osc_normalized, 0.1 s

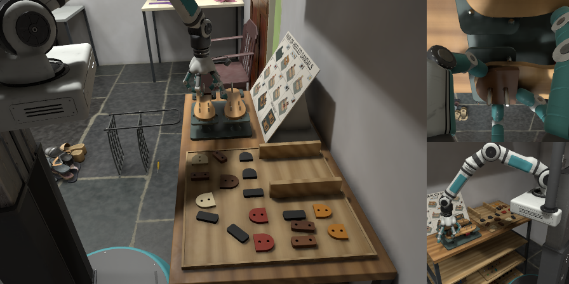R 519 399 883, 0 0 -100, -91 -41 0, 52, tips 0 -34 136, 96 -31 141, 20 27 135, -20 27 134, -94 -31 143. Base. Camera 297 -762 1442, 17 81 -56, 97 -24 -4

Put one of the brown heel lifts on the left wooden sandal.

[0.000, 0.000, 0.000, 0.000, 0.000, 0.000, 0.54, 0.000, 0.000, 0.000, 0.000, 0.000, 0.000, 0.000, 0.000, 0.000, 0.000, 0.000, 0.000, 0.000, 0.000, 0.000, 0.000, 0.000, 0.000]
